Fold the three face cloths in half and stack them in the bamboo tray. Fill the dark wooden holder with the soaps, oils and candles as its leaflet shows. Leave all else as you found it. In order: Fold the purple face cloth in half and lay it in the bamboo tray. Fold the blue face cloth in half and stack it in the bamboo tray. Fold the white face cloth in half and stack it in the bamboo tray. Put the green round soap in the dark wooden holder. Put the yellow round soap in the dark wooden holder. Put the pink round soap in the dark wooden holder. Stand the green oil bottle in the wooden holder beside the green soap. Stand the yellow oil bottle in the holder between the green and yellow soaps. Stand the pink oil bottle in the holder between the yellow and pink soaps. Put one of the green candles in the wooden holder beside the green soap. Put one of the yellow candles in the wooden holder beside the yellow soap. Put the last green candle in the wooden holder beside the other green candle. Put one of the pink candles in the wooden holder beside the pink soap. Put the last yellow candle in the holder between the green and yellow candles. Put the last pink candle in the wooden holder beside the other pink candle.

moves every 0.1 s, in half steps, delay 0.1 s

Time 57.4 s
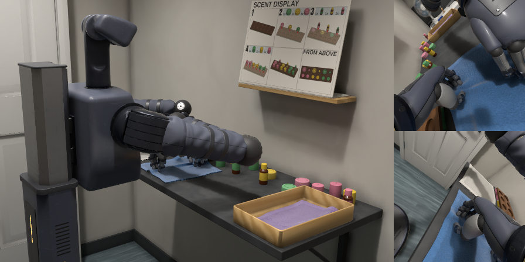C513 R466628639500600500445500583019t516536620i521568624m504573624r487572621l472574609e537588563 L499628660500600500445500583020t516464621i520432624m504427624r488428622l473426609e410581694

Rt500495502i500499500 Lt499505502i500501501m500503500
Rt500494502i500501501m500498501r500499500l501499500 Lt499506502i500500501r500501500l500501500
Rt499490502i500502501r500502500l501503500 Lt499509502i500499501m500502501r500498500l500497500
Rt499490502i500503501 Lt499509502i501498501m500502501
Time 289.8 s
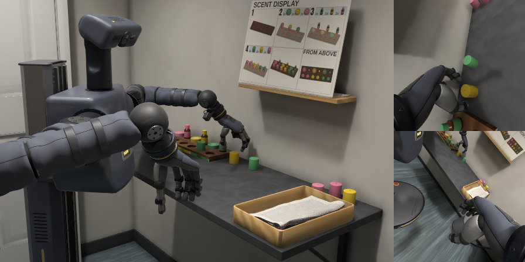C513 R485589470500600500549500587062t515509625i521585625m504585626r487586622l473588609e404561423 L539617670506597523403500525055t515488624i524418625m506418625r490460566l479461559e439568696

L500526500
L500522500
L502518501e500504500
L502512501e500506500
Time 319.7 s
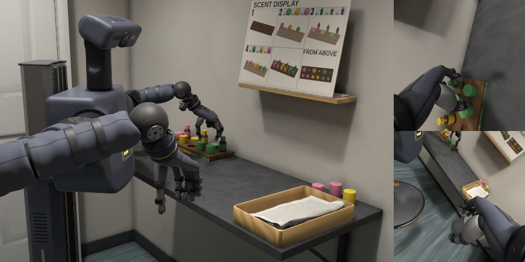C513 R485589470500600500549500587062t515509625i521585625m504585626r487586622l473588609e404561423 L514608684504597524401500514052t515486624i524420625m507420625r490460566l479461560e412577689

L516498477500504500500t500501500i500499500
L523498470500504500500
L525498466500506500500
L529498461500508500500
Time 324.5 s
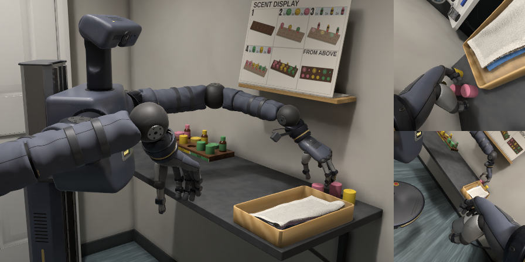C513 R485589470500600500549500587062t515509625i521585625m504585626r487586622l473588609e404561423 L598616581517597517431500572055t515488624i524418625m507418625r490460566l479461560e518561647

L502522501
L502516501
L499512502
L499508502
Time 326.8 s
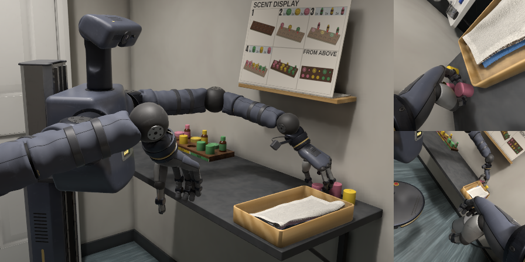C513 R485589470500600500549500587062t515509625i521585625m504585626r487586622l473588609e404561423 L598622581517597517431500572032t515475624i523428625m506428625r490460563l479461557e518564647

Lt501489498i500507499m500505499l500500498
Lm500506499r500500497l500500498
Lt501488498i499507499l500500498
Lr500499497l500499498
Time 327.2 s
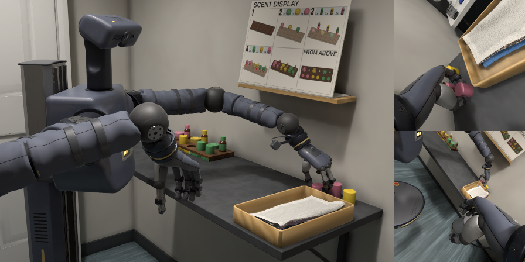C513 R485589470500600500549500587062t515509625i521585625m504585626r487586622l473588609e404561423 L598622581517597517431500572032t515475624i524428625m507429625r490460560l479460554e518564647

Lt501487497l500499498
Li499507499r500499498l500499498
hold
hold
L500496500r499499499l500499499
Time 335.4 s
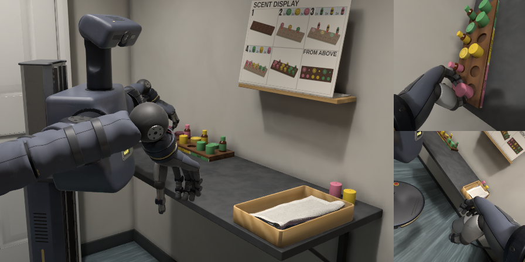C513 R485589470500600500549500587062t515509625i521585625m504585626r487586622l473588609e404560423 L469615752504597524401500514031t516475624i524429625m506430624r490457556l478458551e402584683

L502500501494500501500
L503500499493500503500
L503500499492500502500t500487497m500506498
L502500501489500502500
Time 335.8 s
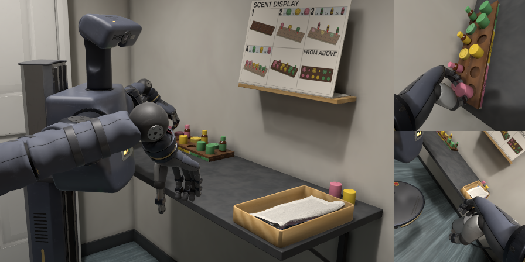C513 R485589470500600500549500587062t515509625i521585625m504585626r487586622l473588609e404560423 L469615752503598519401500514031t516475624i524429625m506430624r490457556l478458551e404583684

L502498501489500502500
L503498502489500502500
L502500501489500502500
L502500501491500503500
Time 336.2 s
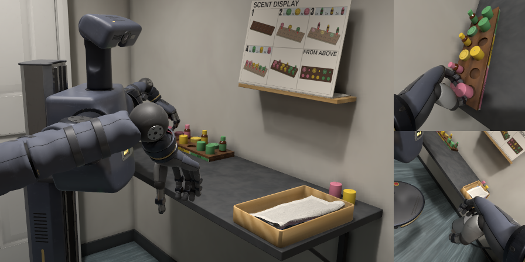C513 R485589470500600500549500587062t515509625i521585625m504585626r487586622l473588609e404560423 L469615752501599510401499515031t515475624i524429625m506429625r490457556l478458551e408581687

L502500501492500502500
L502500501494500501500
L502500501494500501500
hold
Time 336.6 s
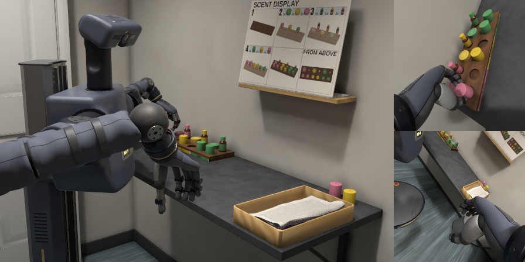C513 R485589470500600500549500587062t515509625i521585625m504585626r487586622l473588609e404560423 L470615752500600505401499515031t515475624i524429625m506429625r490457556l478458551e411580688

hold
hold
L497502501
L497504501
L498506499
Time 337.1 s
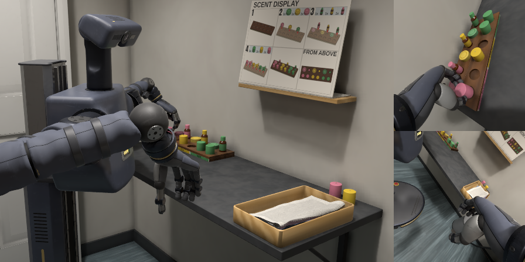C513 R485589470500600500549500587062t515509625i521585625m504585626r487586622l473588609e404560423 L470616752499600505401499515031t515475624i524429625m506429625r490457556l478458551e411580688

L498506499
L500506500
L502506501
L500504500
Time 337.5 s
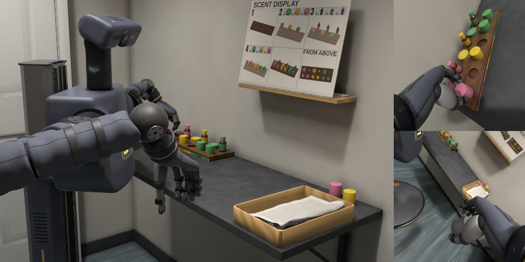C513 R485589470500600500549500587062t515509625i521585625m504585626r487586622l473588609e404560423 L469617752500600505401499515031t515475624i524429625m506429624r490457556l478458551e411580688

L500504500
L500504500
L500504500
L500504500
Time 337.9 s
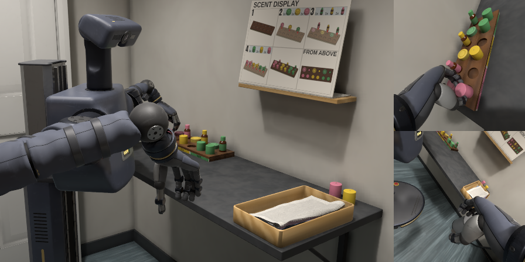C513 R485589470500600500549500587062t515509625i521585625m504585626r487586622l473588609e404560423 L469618752499600505401499515031t515475624i524429625m506429624r490457556l478458551e411581688

L500504500
L500504500
L500506500t500487497m501505499
hold
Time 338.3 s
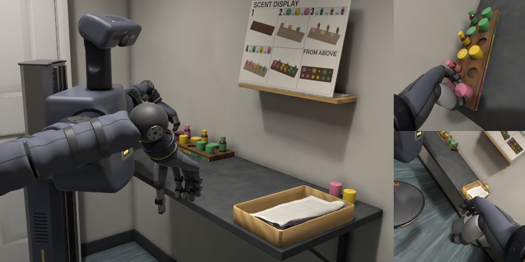C513 R485589470500600500549500587062t515509625i521585625m504585626r487586622l473588609e404560423 L469619752500600505401499515031t515475624i524429625m506430624r490457556l478458551e411581688

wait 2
L500506500t500493498i499503499m500503499
Lt501500500i499500500m499500500
Lt500501500i500498500m500498500
Lt500502500i500497500m500497500
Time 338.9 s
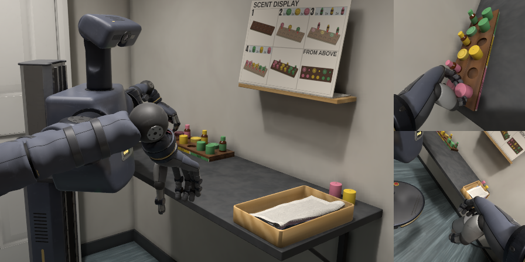C513 R485589470500600500549500587062t515509625i521585625m504585626r487586622l473588609e404560423 L469619752500600505401499515033t515477624i523429625m506429624r490457556l478458551e411581688

L500502500t500502500
Li500498500
L500498500t500503500i500498500m500499500
Lt500503500m500498500r500500503l500502503
Lt500503500m500498501r500501504l500501503
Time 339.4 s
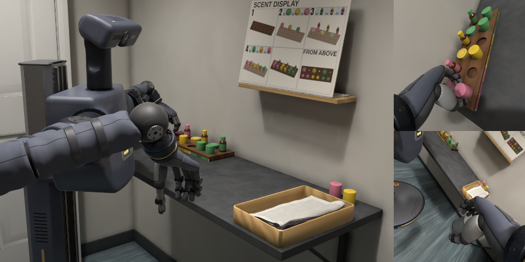C513 R485589470500600500549500587062t515509625i521585625m504585626r487586622l473588609e404560423 L469619752500600505401499515038t515479624i523425625m506426624r490457556l478458551e411581688

Lr500502507l501502506
L500498500t500503500i500498500m500497500l501501503
Lm500498500r500500503
Lr500500502l500500502
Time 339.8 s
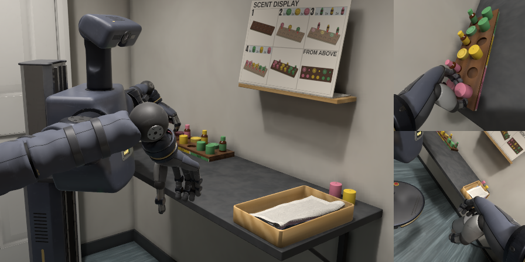C513 R485589470500600500549500587062t515509625i521585625m504585626r487586622l473588609e404560423 L469619752500600505401499515044t515483624i523424625m506423625r490459563l478460556e411581688

Lr500500502
hold
L500498500r500500502l500500502
L500494500i500499500
L500492500l501500501
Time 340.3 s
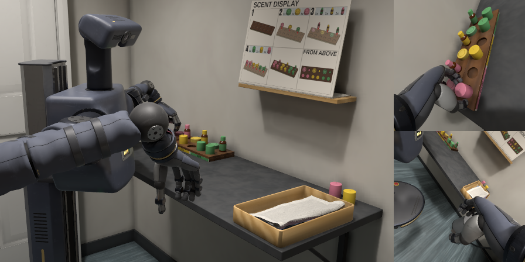C513 R485589470500600500549500587062t515509625i521585625m504585626r487586622l473588609e404560423 L469618752500600505401499515047t515484624i523423625m507422625r490459566l478460559e411581688

L498488499t500501500m500499500l501501501
L498484499
L498482499i500499500
L499482497
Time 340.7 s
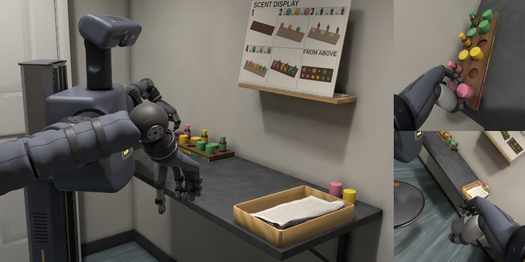C513 R485589470500600500549500587062t515509625i521585625m504585626r487586622l473588609e404560423 L469615752500600505401499514048t514485624i523422625m507422625r490459566l479461560e411580688

L499480497t501501500m500499500
L497480498
L497480498t500501500i500499500m500499500
L495480497t500501500
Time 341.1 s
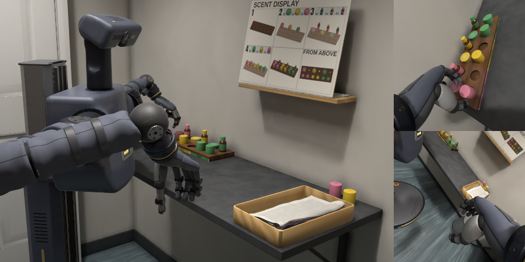C513 R485589470500600500549500587062t515509625i521585625m504585626r487586622l473588609e404560423 L469611751500600505401499515050t515485624i524421625m507421625r490459566l479461560e410578688

L495482497t500501500i500499500m500499500
L497486498t500501500
L498490499
hold
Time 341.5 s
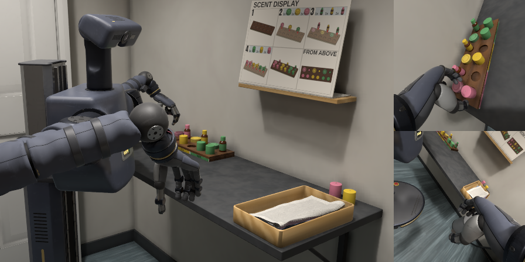C513 R485589470500600500549500587062t515509625i521585625m504585626r487586622l473588609e404560423 L468608751500600505401499515051t515486624i524420625m507420625r490459566l479461560e410577688

hold
hold
L506500487
L514498476t500501500i500499500m500499500
L520498467503502499500
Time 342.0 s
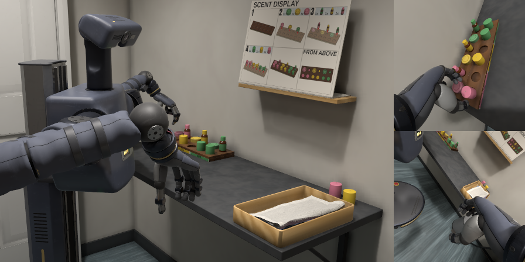C513 R485589470500600500549500587062t515509625i521585625m504585626r487586622l473588609e404560423 L469608749499600505401499515051t515486624i524420625m507420625r490459566l479461560e408578687

L522498464
L525498459503502499500
L527498453503502499500
L529498450504504498500e485520487
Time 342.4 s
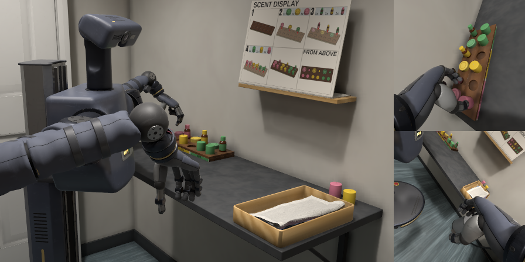C513 R485589470500600500549500587062t515509625i521585625m504585626r487586622l473588609e404560423 L473607742500600507401499516053t515487624i524420625m507419625r490459566l479461560e405579685

L531498446
L535498444501504498500
L536498443503504499500t500501500i500499500m500499500
L538498441504504498500
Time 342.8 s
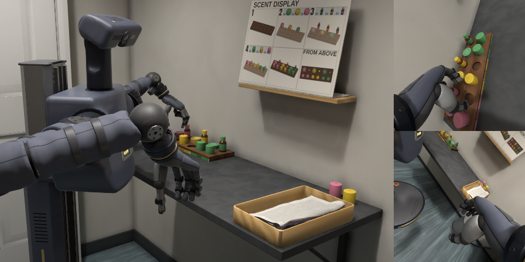C513 R485589470500600500549500587062t515509625i521585625m504585626r487586622l473588609e404561423 L481607729501600510402499519053t515487624i524419625m507419625r490459566l479461560e401583682

L537498438
L537498438501504498500
L540498438504504498500t500501500i500499500
L542498439504504498500e506506502
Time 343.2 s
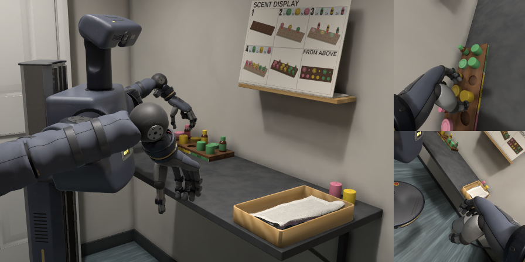C513 R485589470500600500549500587062t515509625i521585625m504585626r487586622l473588609e404561423 L489606715502599512402499521055t515488624i524419625m507418625r490459566l479461560e400583682

L540498440503504499500
L542498442501504498500
L539500442501504498500
L538500444503504499500
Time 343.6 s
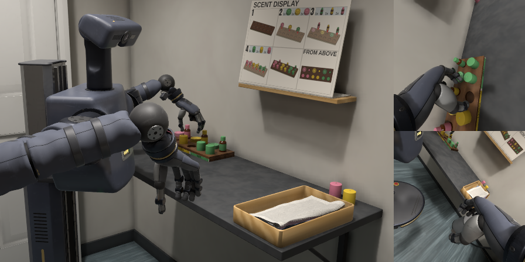C513 R485589470500600500549500587062t515509625i521585625m504585626r487586622l473588609e404560423 L498606702503599514403500524056t515488624i524418625m507418625r490459566l479461560e402583683

L540500445503504499500e520496513
L541500443502504497500e523500513
L542500442502504497500
L542502442503504499500
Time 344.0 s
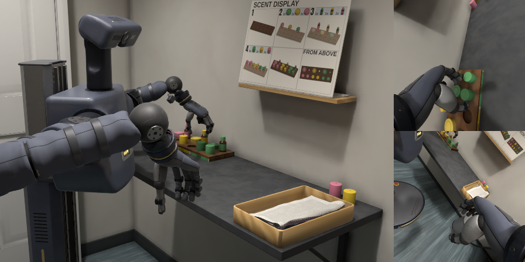C513 R485589470500600500549500587062t515509625i521585625m504585626r487586622l473588609e404561423 L506606689505598517404500527056t515488624i524418625m507418625r490459566l479461560e407581686

L545502441503504499500
L546500439503504499500
L544500438503504499500e546488521
L544502438501504498500e554486520
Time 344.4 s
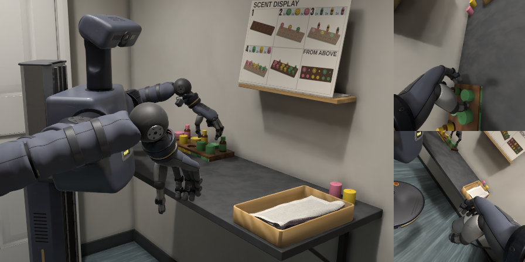C513 R485589470500600500549500587062t515509625i521585625m504585626r487586622l473588609e404561423 L515606678505598519404500529056t515488624i524418625m507418625r490459566l479461560e414578690

L546502439502504497500e557482519
L547502438504506498500e565480518
L547500438e571478517
L547500438501504498500
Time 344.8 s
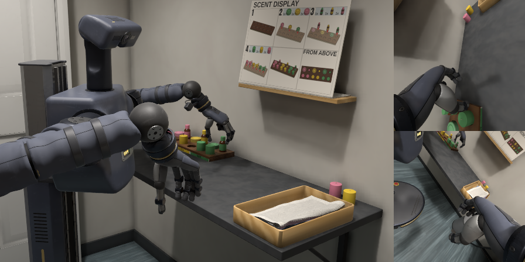C513 R485589470500600500549500587062t515509625i521585625m504585626r487586622l473588609e404561423 L525607664507598521405500532056t515488624i524418625m507418625r490459566l479461560e427574694

L547504435501504498500
L548502436503506499500
L548502436503506499500
L550502437502504497500
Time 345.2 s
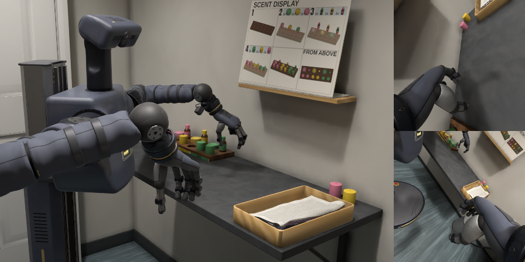C513 R485589470500600500549500587062t515509625i521585625m504585626r487586622l473588609e404561423 L535607650508597522407500536056t515488624i524418625m507418625r490459566l479461560e444568696

L550502437502504497500
L549502439503504499500
L547504438503504499500
L549504439501504498500e582476471
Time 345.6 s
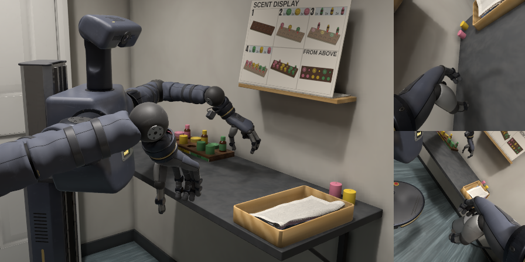C513 R485589470500600500549500587062t515509625i521585625m504585626r487586622l473588609e404561423 L547608634510597524408500539056t515488624i524418625m507418625r490459566l479461560e468562691

L549502439501504498500e576472470
L549500442501504498500e575478464
L549502442501504498500
L549504442501504498500
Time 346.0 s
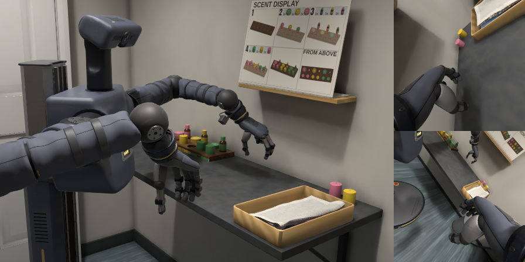C513 R485589470500600500549500587062t515509625i521585625m504585626r487586622l473588609e404560423 L558608621511596525409500541056t515488624i524418625m507418625r490459566l479461560e485557683

L548504443501504498500
L548502443501504498500
L547502445501504498500
L546502447501504498500
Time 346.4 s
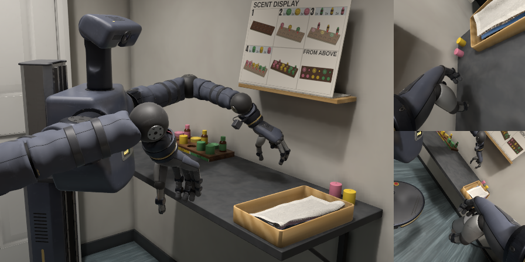C513 R485589470500600500549500587062t515509625i521585625m504585626r487586622l473588609e404560423 L567609610512596525410500544056t515488624i524418625m507418625r490459566l479461560e495556676

L548504448e549490449
L549504449501502498500
L551502450501502498500
L552502448501504498500
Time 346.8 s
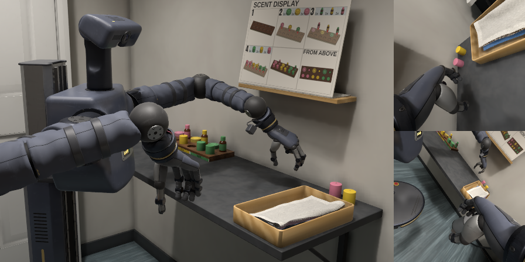C513 R485589470500600500549500587062t515509625i521585625m504585626r487586622l473588609e404561423 L579610596513596526411500546056t515488624i524418625m507418625r490459566l479461560e509554661

L556504449
L559504448501502498500
L559504448501502498500
L560504451499504497500e530502434
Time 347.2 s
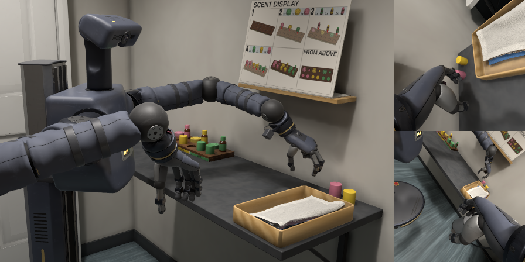C513 R485589470500600500549500587062t515509625i521585625m504585626r487586622l473588609e404561423 L589611586513595527412499547056t515488624i524418625m507418625r490459566l479461560e515555651

L559504456
L557504459501502498500
L553506461501502498500
L550506466
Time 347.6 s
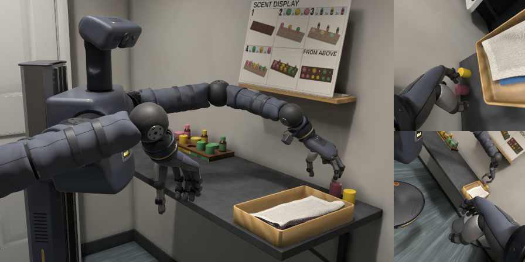C513 R485589470500600500549500587062t515509625i521585625m504585626r487586622l473588609e404561423 L604612575514595527413499549056t515488624i524418625m507418625r490459566l479461560e522558631

L545506473499502497500
L539508478
L535508485
L528510490
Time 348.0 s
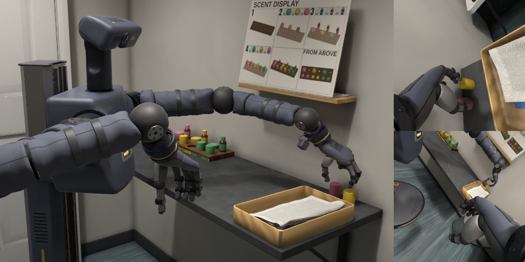C513 R485589470500600500549500587062t515509625i521585625m504585626r487586622l473588609e404561423 L613613569515595527413500550056t515488624i524418625m507418625r490459566l479461560e524561619

L525514495
L521514497
L517516500
L509516501
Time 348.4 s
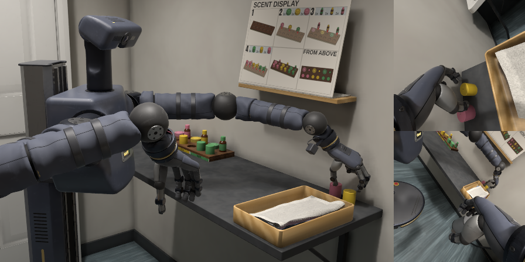C513 R485589470500600500549500587062t515509625i521585625m504585626r487586622l473588609e404561423 L618617567515595526413500550056t515488624i524418625m507418625r490459566l479461560e525565612

L503514502
L503514502
L502514501
L502512501
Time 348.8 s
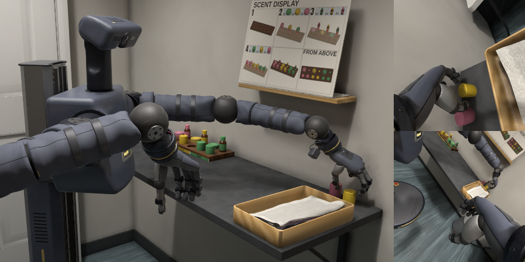C513 R485589470500600500549500587062t515509625i521585625m504585626r487586622l473588609e404561423 L619620568516595526413500550056t515488624i524418625m507418625r490459566l479461560e525567611

L501510503
L500508500
L500506500
L500504500
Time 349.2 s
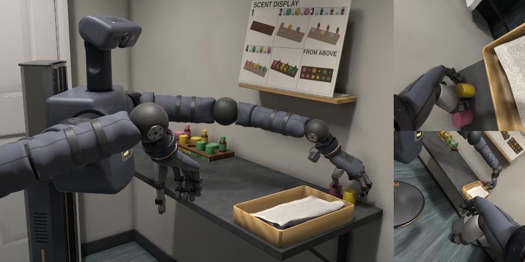C513 R485589470500600500549500587062t515509625i521585625m504585626r487586622l473588609e404561423 L619622568516595526413500550056t515488624i524418625m507418625r490459566l479461560e525568611

hold
hold
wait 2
Lt500496500i500504500m500504500
Lt500495500i500502500m500502500
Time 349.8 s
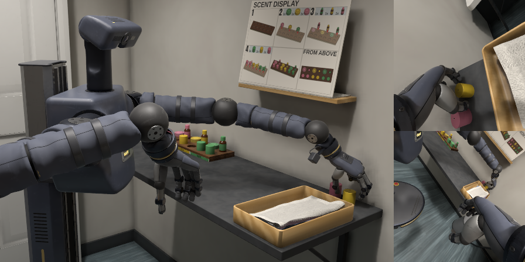C513 R485589470500600500549500587062t515509625i521585625m504585626r487586622l473588609e404561423 L619622568516595526413500550055t515488624i524418625m507419625r490459566l479461560e525568611

Lt500497500i500503500m500503500
Lt500496500i500502500
Lt501492499i500505500m500504499r500500497l500500498
Lt500496500m500505500r500501500l500499500
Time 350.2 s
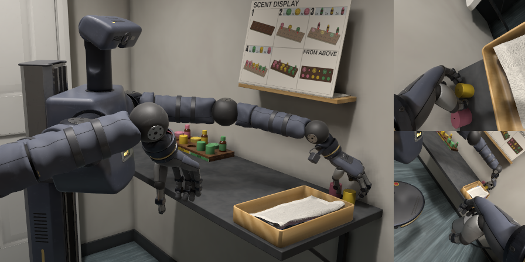C513 R485589470500600500549500587062t515509625i521585625m504585626r487586622l473588609e404561423 L619622568516595526413500550045t515482624i524422625m507422625r490459566l479461559e525568611

Lt500499500i500501500m500501500
Lt500495500i500503500m500503500r500500499l501500500
Lt500499500i500501500m499500500r500500501l500501500
Lt500494500i500503500m500504500r500500499l500500499
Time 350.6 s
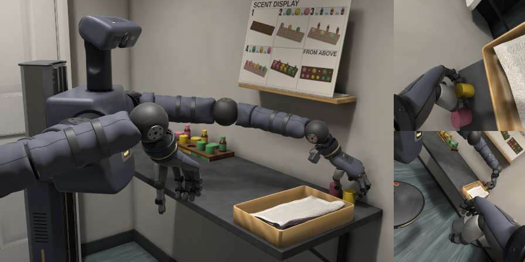C513 R485589470500600500549500587062t515509625i521585625m504585626r487586622l473588609e404561423 L619622568516595526413500550038t515478624i524425625m507425625r490460565l479461559e525568611

Lt499500500i500500501m500500501r500500501l500500501
Lt500495499i500502500m500502500r500499499l500500499
Lt501491498i500505499m500504499r500500497l501500497
Lt501486497i499508498m500507498l501500497
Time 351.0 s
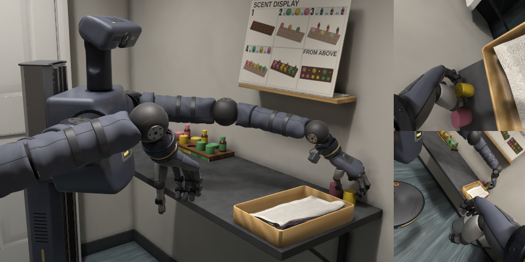C513 R485589470500600500549500587062t515509625i521585625m504585626r487586622l473588609e404561423 L619622568516595526413500550034t515476624i524427626m506427625r490460565l479461559e525568611

Lr500500497
Lm500506498r500500497l501499498
Ll501500498
Lr500500497l500500498
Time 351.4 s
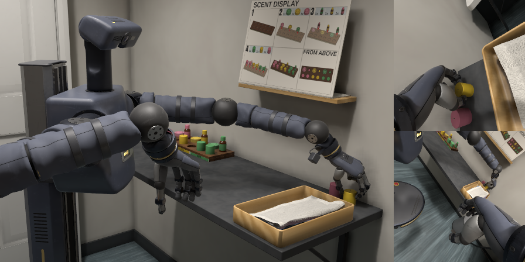C513 R485589470500600500549500587062t515509625i521585625m504585626r487586622l473588609e404561423 L619622568516595526413500550032t515475624i523428625m506428625r490460561l479460555e525568611

Lr500499497l500500498
hold
Lr500499498l500499498
hold
hold
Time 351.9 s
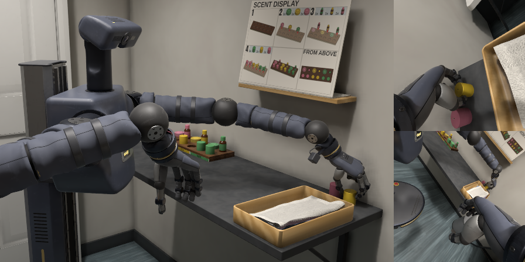C513 R485589470500600500549500587062t515509625i521585625m504585626r487586622l473588609e404561423 L619622568516595526413500550032t515475624i523428625m506428625r490459557l479460552e525568611

L500496500r499499499l500499499
L498492499
L497488498
L496486499r500499499l500499499
L497484498e501484503
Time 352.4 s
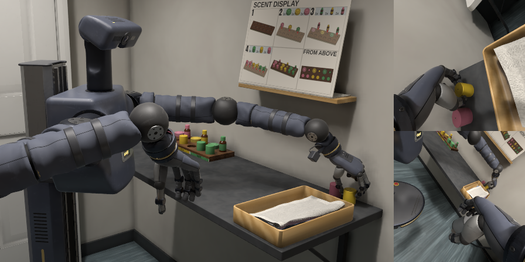C513 R485589470500600500549500587062t515509625i521585625m504585626r487586622l473588609e404561423 L619620567516595527413500550032t515475624i523428625m506428625r490458556l478458551e525567612

L497482498
L495480497
L492482497
L486478495
